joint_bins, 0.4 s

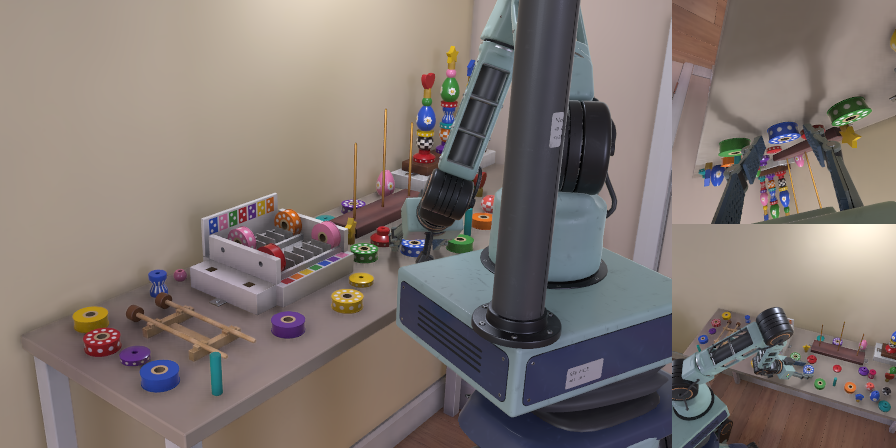R joints 38 56 24 136 13 -64 -22, 518 -150 27, 73 -31 -61, 39 92 0, 67. Torso joints 379. Base. Camera -613 630 591, 82 -44 -36, -47 -88 1

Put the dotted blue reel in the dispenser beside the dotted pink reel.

128 129 128 127 128 128 128 85 128 128 128 128
